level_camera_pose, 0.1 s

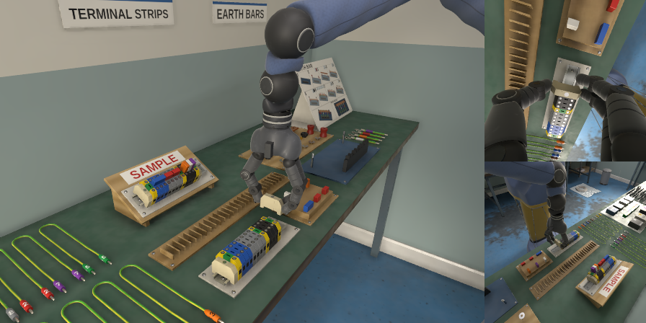R 73 392 659, 0 100 0, 91 1 -42, 45, tips 0 -35 176, 15 28 177, -15 38 178. Camera 473, 0 41 91, 100 -1 0
R518598415500600500591501458045t500500500i500500500m500500500

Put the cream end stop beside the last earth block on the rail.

R520604413500600500591500458030t500511498i500496499m500485497
